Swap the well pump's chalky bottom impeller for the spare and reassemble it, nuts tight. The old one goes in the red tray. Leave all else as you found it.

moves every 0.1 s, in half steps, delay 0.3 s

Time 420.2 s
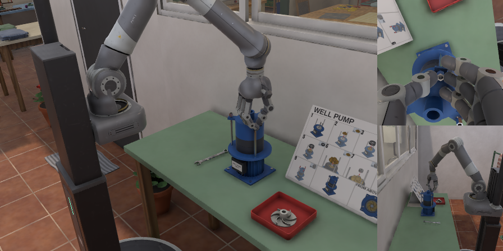C527 R549659558501600500400501500008t500484676i530510677m500516679r470510677e472534586

hold
Rt500503499m500496499
R498498500498494500500t500499500m500499500
R498496500500482500500t500498500i500502500m500502500r500502500
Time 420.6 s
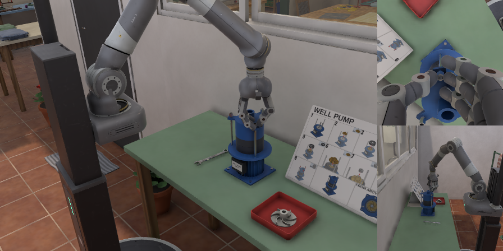C527 R549659558500600500400500509008t500484676i530510677m500516679r470510677e472535587

R500494500500468500500t500497500i500503500m500503500r500503500
R500492500500438500500t500497500i500505500m500504500r500505500
R500492500500410500500t500497500i500506501m500504500r500505501
R500494500500398500500i500506501m500502499r500505501
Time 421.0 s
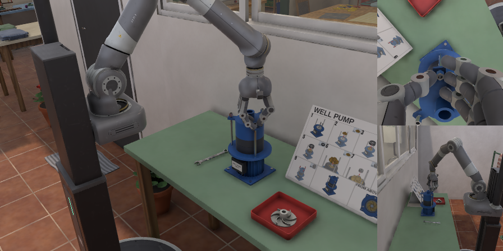C527 R549658558500600500401500489013t500481676i530511677m500518679r470512676e472534586

R500498498500396500500i500505501r500504501e496490460
R500498500500396500500t500499500r500503501
R500498500500396500500
R500500500500396500500m500499500r500502500
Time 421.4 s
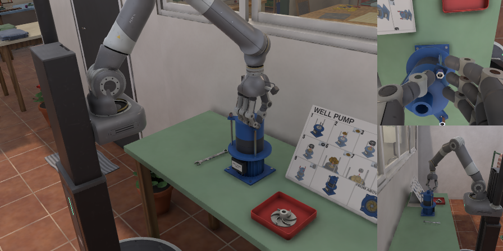C527 R549657558500600500437500422018t500479676i530518678m500520678r470517677e470532579

R500500500500396500500i500501500r500501500
R500500500500396500500r500501500
R500500500500396500500
R500500500500396500500
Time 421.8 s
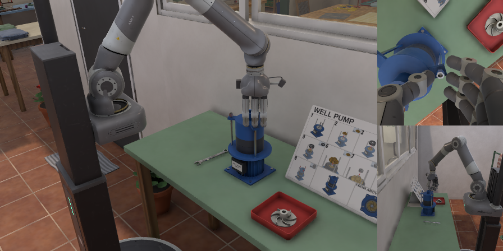C527 R549657558500600500512500401018t500478676i530519678m500520678r470519678e470530572

R500500500500396500500
R500500500500396500500
R500498500500396500500
R500498500500398500500
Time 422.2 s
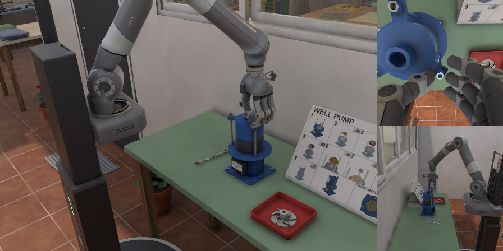C527 R549657558500600500573500432017t500478676i530519678m500519678r470519678e470530567

R498500500500398500500
R498500500500396500500
R500500500500396500500
R500500498498396500500e502504469
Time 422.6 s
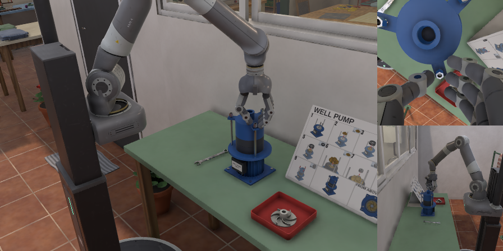C527 R549657558501600500600499504017t500478676i530519678m500519678r470519678e469529562

R500500500498396500500
R500500500500396502500
R500500500500396502500
R500506500500396500500
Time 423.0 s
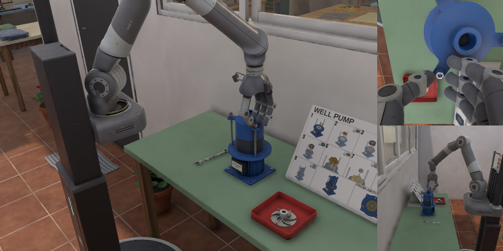C527 R549657558501600500567500575017t500478676i530519678m500519678r470519678e469530556

R500508500500396500500
R498508500500396500500
R500508500500404500500
R500504500500440500500
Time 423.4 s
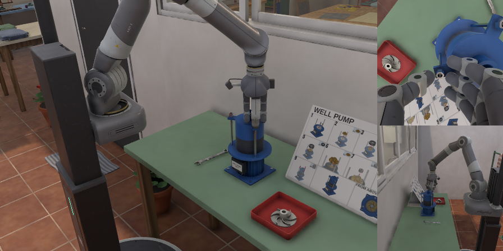C527 R549658558500600500483500599017t500478676i530519678m500519678r470519678e469531550

hold
hold
Rr500502501
Rt500505500i500497501m500496500r500498501
